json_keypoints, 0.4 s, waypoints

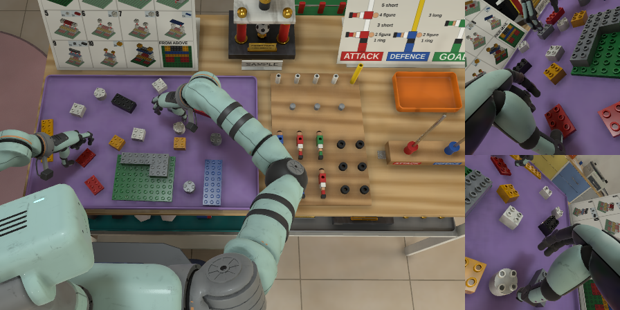R 538 -67 859, 0 1 -100, 35 94 1, 59, tips 13 3 104, 20 75 105, 5 76 105. L 425 167 848, -10 -14 -99, -80 60 -1, 37, tips 13 -6 95, 13 -73 96, 5 -37 62. Base. Camera 19 -237 1949, 35 0 -94, 1 -100 0
{"right": {"points": [538.1, -68.6, 979.4, 524.0, -104.3, 859.0, 551.7, -29.9, 859.9], "thumb": [12.6, 3.4, 104.4], "index": [19.9, 75.2, 105.5], "middle": [5.5, 75.6, 105.1]}, "left": {"points": [436.4, 183.7, 966.3, 402.1, 183.8, 847.8, 447.7, 150.0, 848.2], "thumb": [12.8, -5.5, 94.8], "index": [12.9, -73.1, 95.6], "middle": [5.0, -36.7, 62.2]}, "base": [0.0, 0.0, 0.000]}

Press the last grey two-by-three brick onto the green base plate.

{"right": {"points": [576.7, -75.9, 975.6, 559.9, -111.1, 855.3, 594.2, -38.9, 856.0], "thumb": [12.7, 3.1, 104.4], "index": [19.9, 75.4, 105.4], "middle": [5.4, 76.2, 105.1]}, "left": {"points": [436.3, 183.7, 966.2, 401.8, 183.9, 847.8, 447.7, 149.8, 848.2], "thumb": [12.9, -5.1, 94.6], "index": [13.0, -73.1, 95.5], "middle": [5.0, -36.7, 62.7]}, "base": [0.1, -0.1, 0.000]}
